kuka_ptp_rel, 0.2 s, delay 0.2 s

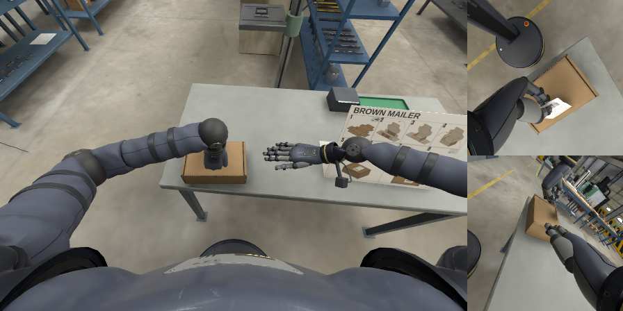R joints 53 68 -87 109 103 -28 -51, 422 -206 911, 5 14 -99, 34 93 15, 30, tips 56 104 75, 27 143 97, 5 154 102, -18 145 98, -40 123 85. L joints 52 25 -75 111 44 -99 -105, 472 76 951, 75 3 -66, 66 -6 75, 0, tips 16 -40 124, 24 -51 125, 7 -51 124, -10 -43 56, -22 -41 51. Torso joints 807. Base. Head 0 59. Camera 119 0 1503, 52 0 -85, 0 -100 0

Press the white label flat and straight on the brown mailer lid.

R: PTP_REL {A1 -0.47, A2 -5.99, A3 2.00, A4 -5.67, A5 3.69, A6 -2.78, A7 -5.28}
R: GRIP(30.5)
L: PTP_REL {A1 -0.90, A2 0.28, A3 -0.82, A4 0.34, A5 -1.08, A6 0.68, A7 0.55}
